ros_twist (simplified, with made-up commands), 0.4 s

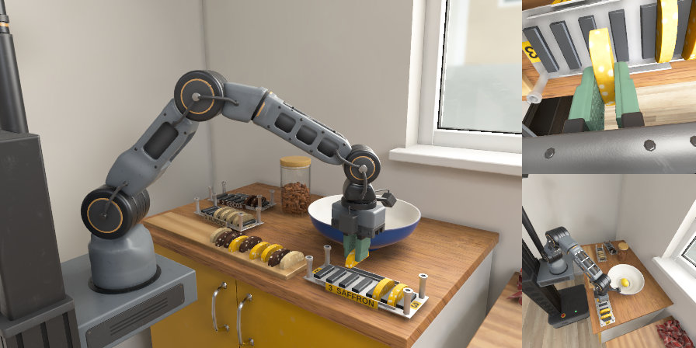R 348 -425 987, -1 1 -100, -2 -100 -1, 13. Base. Camera -378 -805 1362, 73 64 -24, 65 -76 -3

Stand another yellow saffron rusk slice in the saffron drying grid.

twist: {linear: {x: -0.001, y: -0.051, z: -0.095}, angular: {x: 0.00, y: 0.00, z: 0.00}}
gripper: {position: 0.011}
cmd_vel: {linear: {x: 0.000, y: 0.000}, angular: {z: 0.000}}
